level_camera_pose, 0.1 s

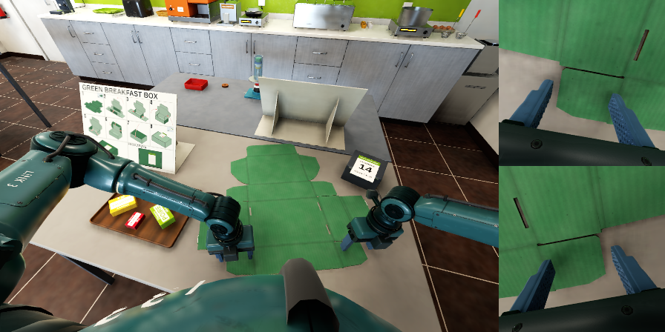R 310 577 255, -7 100 0, 99 7 9, 70. L -38 577 226, 7 100 -1, 100 -7 7, 69. Base. Head 12 45. Camera 602, 0 71 71, 100 0 0
R577644314493600500599507509070 L490644307507600499600493507069 B500500500 E500500

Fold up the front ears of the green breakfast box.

R578648314493600500599507509070 L490648307507600500600493507069 E499499
